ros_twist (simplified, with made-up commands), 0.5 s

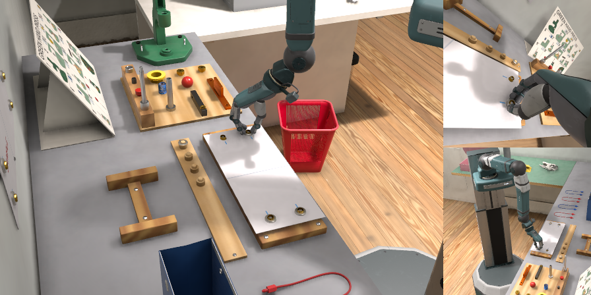R 473 224 24, 1 0 -100, 89 45 1, 10, tips 15 34 124, 24 60 125, 6 58 122. Base. Camera -135 1216 811, 46 -66 -59, -82 -57 0

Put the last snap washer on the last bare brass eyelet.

twist: {linear: {x: -0.001, y: -0.001, z: 0.055}, angular: {x: 0.00, y: 0.00, z: 0.00}}
gripper: {position: 0.010}
thumb: {thumb_x: -0.002, thumb_y: -0.009, thumb_z: 0.003}
index: {index_x: 0.002, index_y: 0.003, index_z: 0.000}
middle: {middle_x: 0.000, middle_y: -0.002, middle_z: 0.001}
cmd_vel: {linear: {x: 0.000, y: 0.000}, angular: {z: 0.000}}
